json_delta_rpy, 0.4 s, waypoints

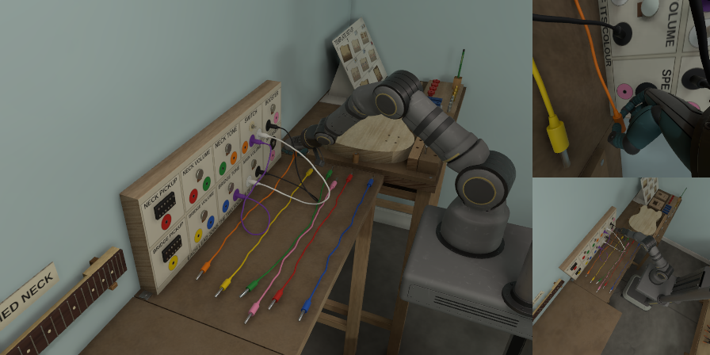R 611 -269 47, 17 -60 -78, 98 19 6, 3, tips 15 26 90, 16 47 92, 5 37 54. Base. Camera 114 960 797, 37 -76 -53, -90 -43 -2

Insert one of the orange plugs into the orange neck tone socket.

{"arm": {"position": {"x": -86.2, "y": 29.9, "z": 48.1}, "rotation": {"roll": -7.7, "pitch": -6.0, "yaw": 16.7}, "grip": 0.00, "thumb": {"thumb_x": 1.6, "thumb_y": 16.3, "thumb_z": -9.1}, "index": {"index_x": 3.0, "index_y": -15.9, "index_z": -10.1}, "middle": {"middle_x": 0.0, "middle_y": 0.8, "middle_z": -1.3}}}
